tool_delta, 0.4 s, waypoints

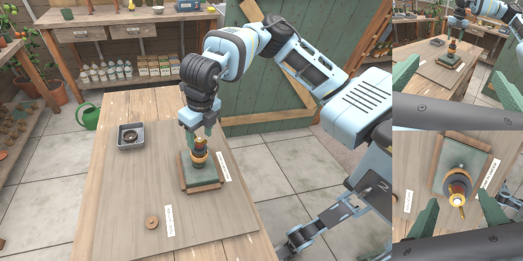R 13 423 387, 1 100 -1, 72 0 70, 60. L 310 312 -33, -57 7 82, 82 0 57, 110. Base. Camera 604, 0 71 70, 100 -1 0

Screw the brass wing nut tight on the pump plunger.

R496505451501507495500 L500500500
